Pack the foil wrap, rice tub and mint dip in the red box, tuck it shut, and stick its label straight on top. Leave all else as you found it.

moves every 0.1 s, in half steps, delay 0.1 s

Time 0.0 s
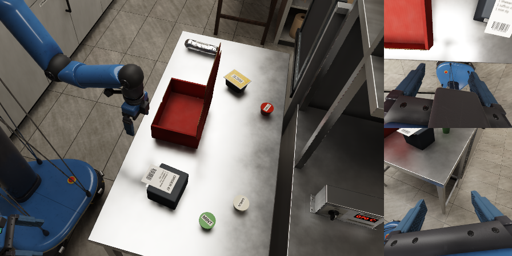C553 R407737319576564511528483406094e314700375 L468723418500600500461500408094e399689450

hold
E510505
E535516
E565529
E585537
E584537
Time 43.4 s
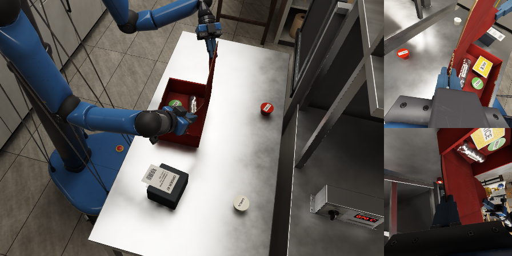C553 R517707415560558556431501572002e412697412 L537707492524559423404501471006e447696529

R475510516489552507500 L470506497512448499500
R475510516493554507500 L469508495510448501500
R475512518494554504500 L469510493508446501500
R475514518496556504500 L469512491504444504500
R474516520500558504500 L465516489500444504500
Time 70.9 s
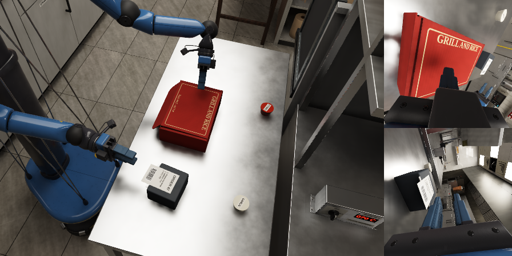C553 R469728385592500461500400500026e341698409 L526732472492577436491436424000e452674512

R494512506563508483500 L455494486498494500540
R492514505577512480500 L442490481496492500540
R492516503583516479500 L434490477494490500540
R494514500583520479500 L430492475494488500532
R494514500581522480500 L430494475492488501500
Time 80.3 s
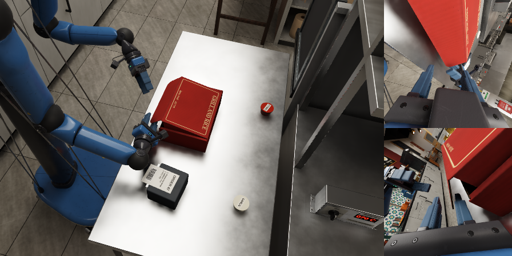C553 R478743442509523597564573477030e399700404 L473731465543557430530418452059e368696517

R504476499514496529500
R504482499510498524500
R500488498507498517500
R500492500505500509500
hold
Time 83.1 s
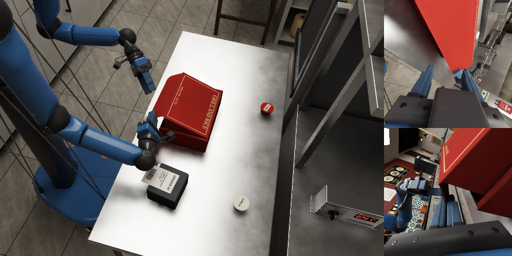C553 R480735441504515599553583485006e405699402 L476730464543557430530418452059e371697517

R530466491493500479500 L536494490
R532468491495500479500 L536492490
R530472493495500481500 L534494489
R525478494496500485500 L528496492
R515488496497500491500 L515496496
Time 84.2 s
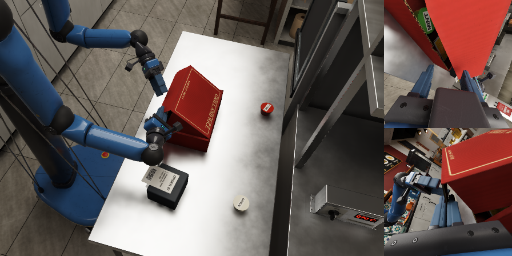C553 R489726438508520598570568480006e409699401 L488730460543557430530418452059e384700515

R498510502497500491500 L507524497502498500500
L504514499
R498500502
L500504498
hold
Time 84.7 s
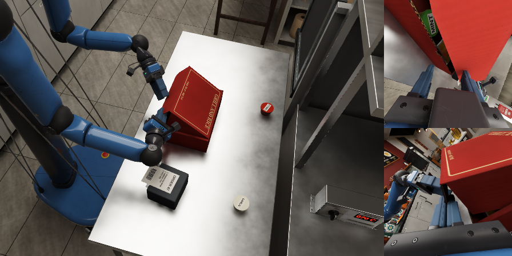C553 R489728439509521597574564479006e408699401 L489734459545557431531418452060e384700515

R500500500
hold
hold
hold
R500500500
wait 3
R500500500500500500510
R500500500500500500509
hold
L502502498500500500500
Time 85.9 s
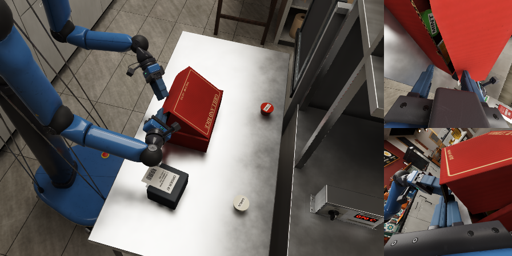C553 R489728439509521597574564479006e408699401 L489734459545557431531418452060e384700515

hold
hold
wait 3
R498494486
R496486463
R495484442498502500500
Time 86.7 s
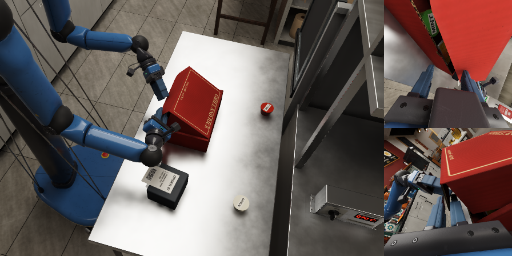C553 R489728437509521597574564479015e408699401 L489734459545557431531418452059e384700515

R499484427494502497500
R520490426487504494500
R549498435477508490500
R579506450469510489500 L500500500
R599514463463512488500
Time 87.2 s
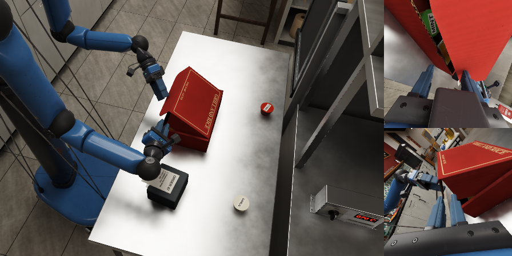C553 R493725419515531594576558469015e412697396 L489734459545557431531418452059e384700515

R607518475461512488500
R610520485461512488500
R610522493461510490500
R609524501463510492500
R605528515465508490500
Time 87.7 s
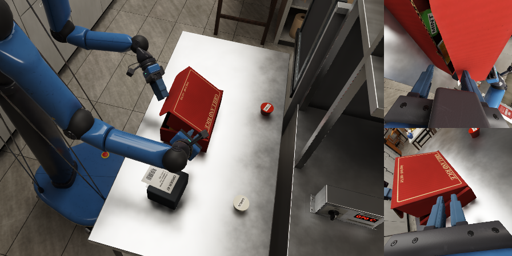C553 R522730413528559576576535445015e430691393 L489734459545557431531418452060e384700515

R601532526469508491500
R593536539473508492500
R585538554477506492500
R571540564481504493500
R558542570483504493500
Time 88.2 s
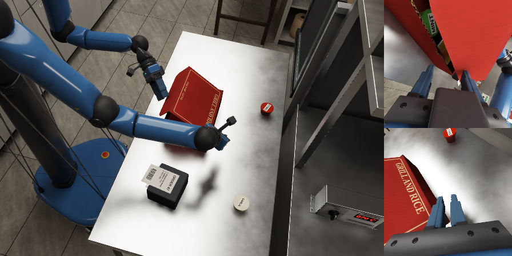C553 R549739421537574556574513434015e449679398 L489734459545557431531418452060e384700515

R537540573485504494500
R511536571489502494500
R491530559492502497500
R480516537494502497500
R475506518
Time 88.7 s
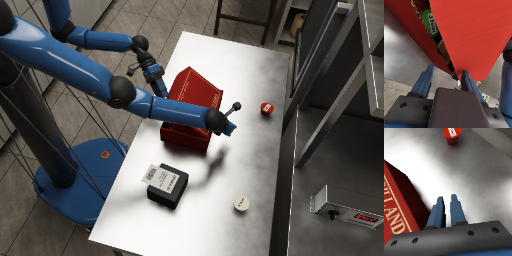C553 R556749439541578546573501432015e459671408 L489734459544557431531418452060e384700515

R474504508
R477502506
R479500507
R481504507
R485504506
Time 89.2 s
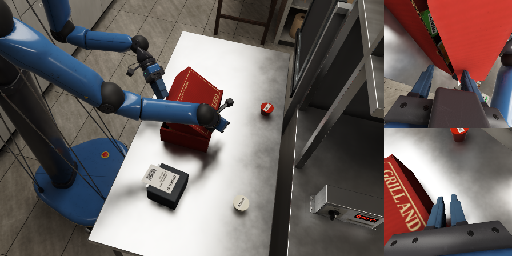C553 R551749442543579545573500431014e449680410 L489734459545557431531418452059e384700515

hold
R493506503
hold
hold
L509508497
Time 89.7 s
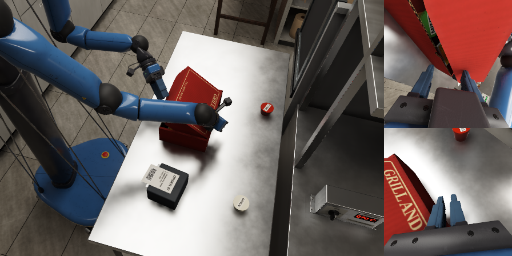C553 R549749442543579545573499432014e448681410 L489734459545557431531418452059e384700515

L515518496
L515524496500502500500
L514524498
L510524500
L506526501
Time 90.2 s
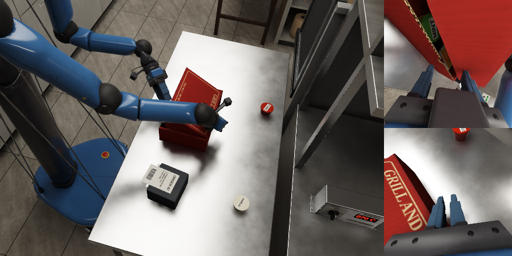C553 R549749442543579545573499432014e448681410 L492739459544557430530418452060e387700515

L502526502
L500522502
L497520504
L495520503
L495512503
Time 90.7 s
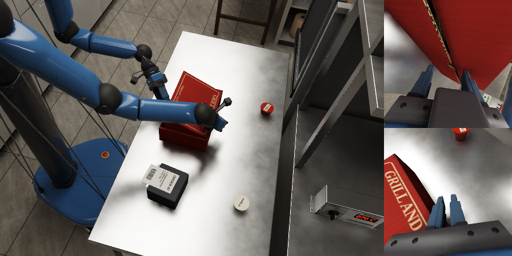C553 R549749442543579545573499432014e448681410 L491745459544557430530418451060e388700514

L500504502
hold
hold
R498484502 L502502502
R498462502 L500506502
R489442502 L498506502
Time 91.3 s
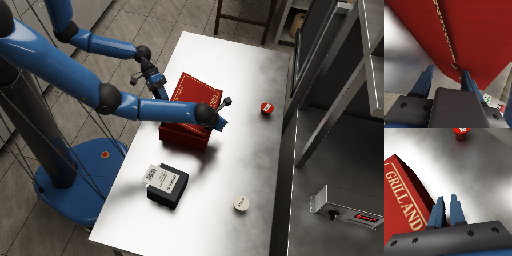C553 R549748442542579545573500432015e447681410 L490747459544557430530418451060e387700515

R477436506500498500500 L498506502500500502500
R455438513500496500500
R436444518500494500500 L498500500
R428446521500494500500
R427448523502494500500
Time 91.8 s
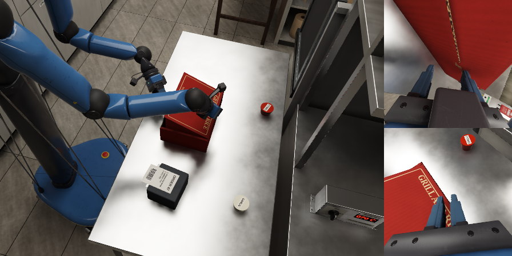C553 R540731445542579546575499433015e436689410 L490748459543557430531418452059e387700515

R427458523502494502500
R427468523500494502500
R427478523500494500500
R432490522502494500500
R443506517
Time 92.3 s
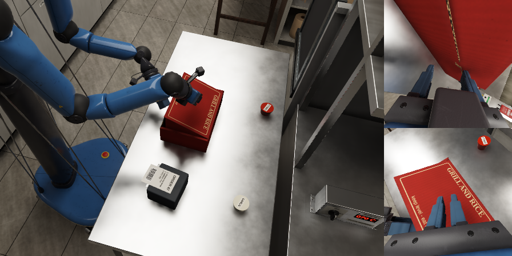C553 R520721451540579547578499437015e420695410 L490748459543557430531418452059e387700515

R455518513500498502500
R470528509
R483534507
R487532504
R489528504 L498500500
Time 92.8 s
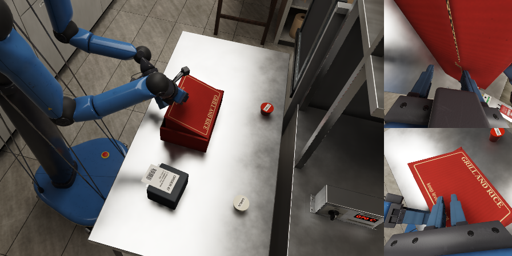C553 R509726454538579548579500438015e410698409 L490748459544557430531418452059e387700515

R489528504 L489498502
R487528506 L479498507
R487526508 L470498509
R487526508 L468496509
R489526506 L470498507
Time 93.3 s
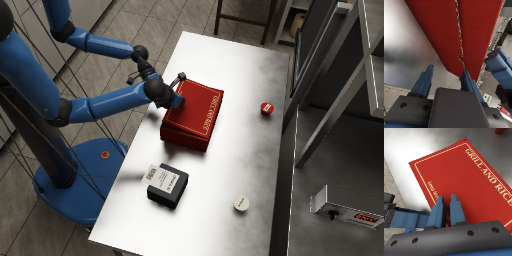C553 R506733456538579548579500438015e407699409 L486748460544557431531418452059e383699515

R491524505 L477498506
R491522505 L487498504
R493520505
R493518505
R495516505
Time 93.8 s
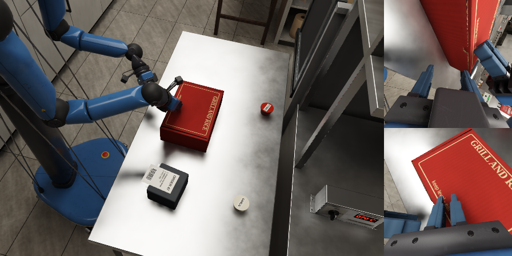C553 R503740457538579548579500438015e404699409 L481747462544557431531418452059e378699516

hold
R498506502
hold
hold
L500500500
R498502502500498502511 L500500500500500500460
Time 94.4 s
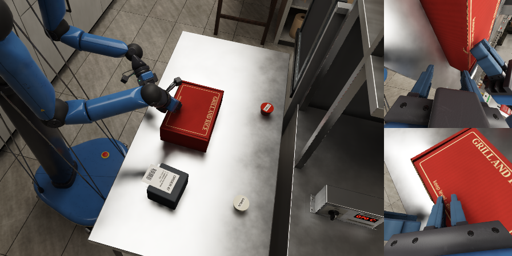C553 R503741457539579548579499438015e403699409 L481747462544557430531418452059e378699516

R498484502 L500500500500500500460
R498462500498498498500 L502498500500500500460
R498444489485486481500 L508488501502504500500
R490442476469472467500 L514474502504508503500
R482448463458464461500 L526460502506516503460
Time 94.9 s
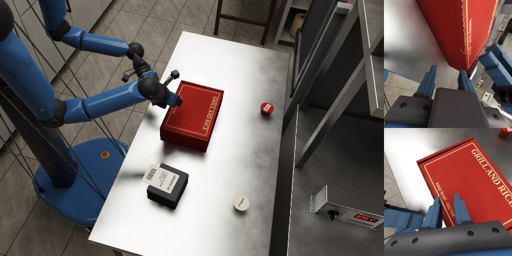C553 R502732456542579545583487446026e402700408 L482745462542558430530419450040e379699516

R475460452450460460500 L538450504510522504467
R474474445445458461500 L546448505511526506500
R475484443443458463500 L553450508513530506500
R477492444441458466500 L559458509514532504500
R477498444438456470500 L565468510514532504500
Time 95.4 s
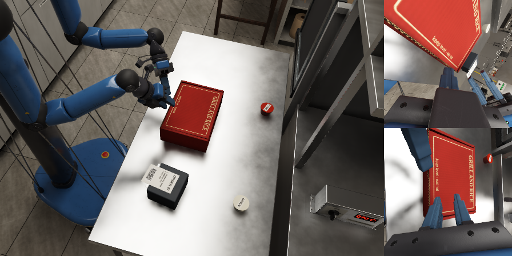C553 R495724442558578524581441499026e389700405 L494732464523566429519425437000e398700513

R479502444436456472500 L569478511512530504500
R480504446435458474500 L573484510510528502500
R480506448435458477500 L575492510510526502500
R480506450432460479500 L575498512510522500500
R480506450432462479500 L575504514508520499500
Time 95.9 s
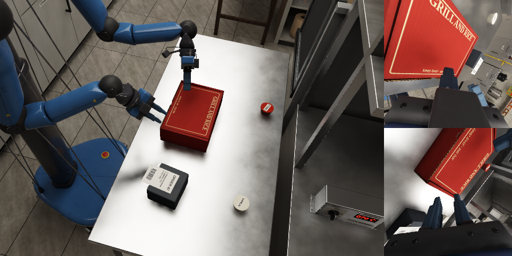C553 R489725427571571504551445566026e375698400 L514728466502573432502432427000e431692511

R479506452430462481500 L574510516506518499500
R479506454428466482500 L572512516504514499500
R481504454428468484500 L565516514504508501500
R481504454427470486500 L549514512504504501500
R479502454427474486500 L533510509
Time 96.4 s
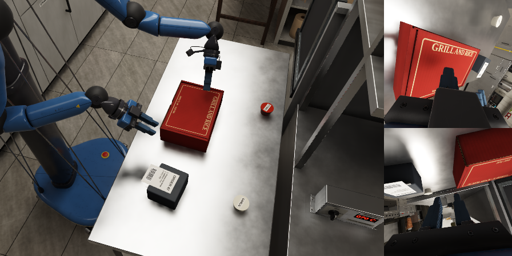C553 R484726414583555487516499599026e361694394 L533731470493576436492435424000e457675511

R479502456427478488500 L515504504
R479502456425480490500
R477502456422484492500
R475502453422488492500
R477500452422490494500
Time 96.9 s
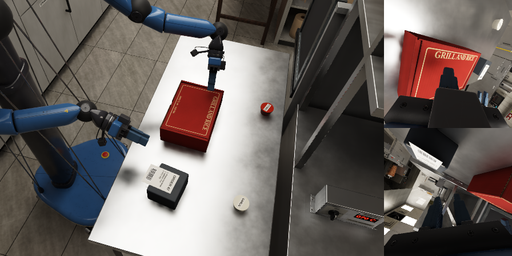C553 R478727402591531473500565576026e352690391 L536732471493577436492436424000e463668511

R475502452422494496500
R473502451423498498500
R471500451425500498500 L500500500
R476500458439502498500
R482502471458504499500
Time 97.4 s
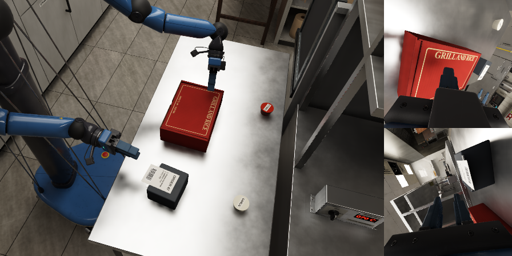C553 R470728388593506463500599514026e347688396 L536732471493577436492436424000e463669511

R490500484478502499500
hold
hold
hold
R504518499
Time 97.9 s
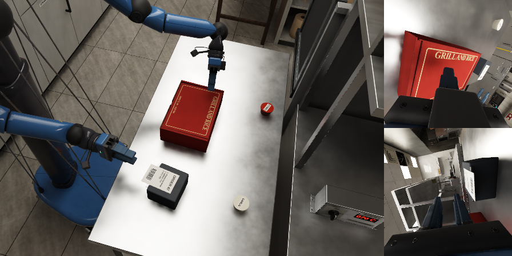C553 R469729385592500462500600500026e346688401 L536732471493577436492436424000e463669511

R509536497
R511550494
R515556492
R522550491
R526538490
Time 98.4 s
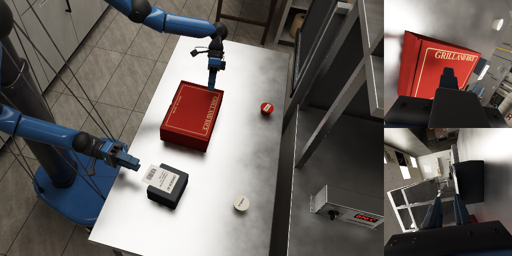C553 R472740384592500462500600500026e353691404 L536732471493577436492436424000e463669511

R528520488
R529508486
R526502488
R524502490
R515502494
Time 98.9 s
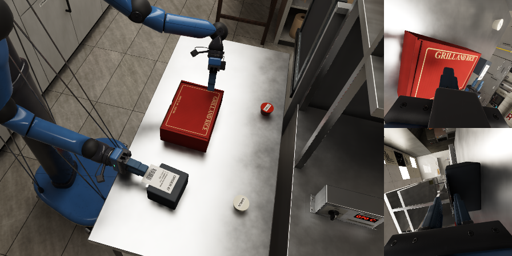C553 R479744381592500462501600500026e362695407 L536732471493577436492436424000e463669511

hold
hold
R498498500
R498498500500500500473
hold
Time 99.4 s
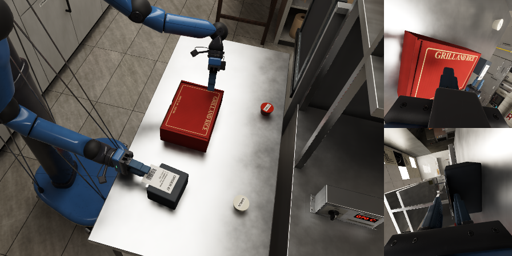C553 R481745380592500462500600500026e363696408 L536732471493577436492436424000e463669511

hold
hold
hold
hold
hold
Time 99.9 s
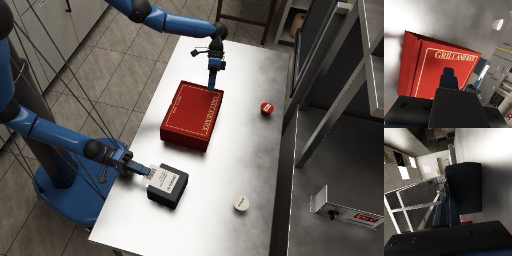C553 R481745380592500462500600501000e363696408 L536732471493577436492436424000e463669511

hold
hold
hold
R500484500
R500468500
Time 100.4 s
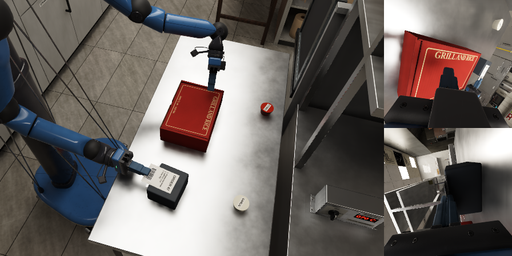C553 R481744380592500462500600500000e363696408 L536732471493577436492436424000e463669511

R498460502
R498454502
R500448500
R502446500
R513456506500502502500
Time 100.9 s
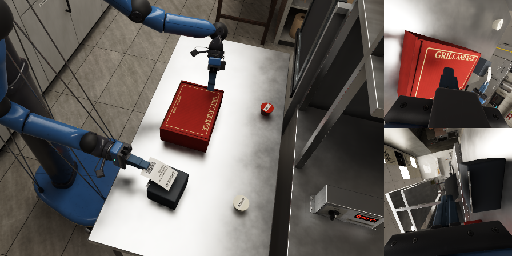C553 R481732380592500461500600501000e357693408 L536732471493577436492436424000e463668511

R526470516501506506500
R541478525505508509500
R552484531506508511500
R567486539508510515500
R578486547509512520500
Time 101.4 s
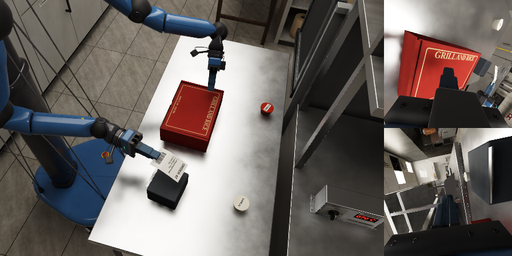C553 R491724386589508456493600504000e361695402 L536732471493577436492436424000e463669511

R583488554511510522500
R582488560511508522500
R574488567511504520500
R569488574511500520500
R558488582511496520500
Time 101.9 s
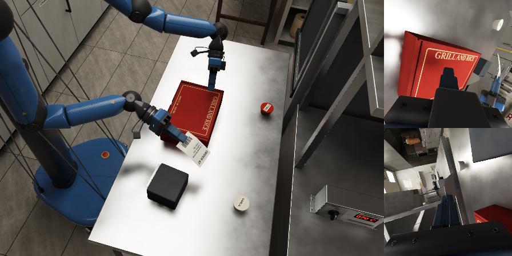C553 R513721403582529451475596515000e387700404 L537732471493577436492436424000e463669511

R546488590511492518500
R533488598510488516500
R520490604508484515500
R503492606506482515500
R489494606506480513500
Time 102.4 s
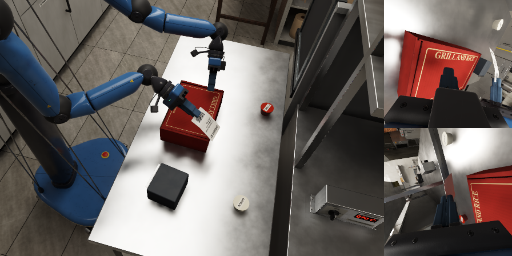C553 R523718430581546463458589519000e405699412 L537732471493577436492436424000e463669511

R470496601506480511500
R453498594505482509500
R440498582503488507500
R435502567
R460518538500500498500
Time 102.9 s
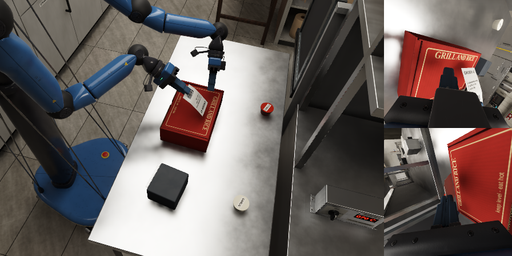C553 R511717455581554477448584515000e405698417 L536732471493577436492436424000e463668511

R496536512499500494500
R517548497497500493500
R519552493497500493500
R511550496499500494500
R500546500499500494500
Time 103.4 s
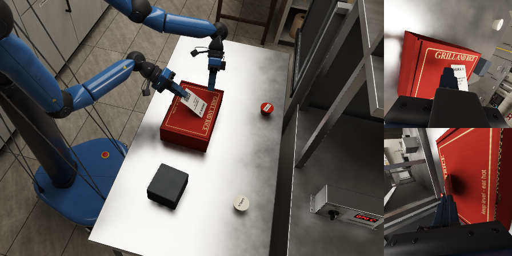C553 R511729458583550475452587514000e404699417 L537732471493577436492436424000e463669511

R492540501
R492534501500500498500
R494522501500500498500
hold
hold
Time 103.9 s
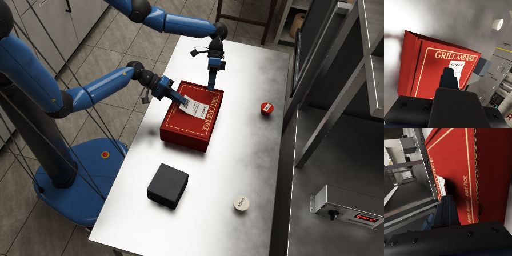C553 R510737458585547475455588513000e404699417 L536732471493577436492436424000e463669511

hold
hold
hold
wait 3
L493504481
L486510459
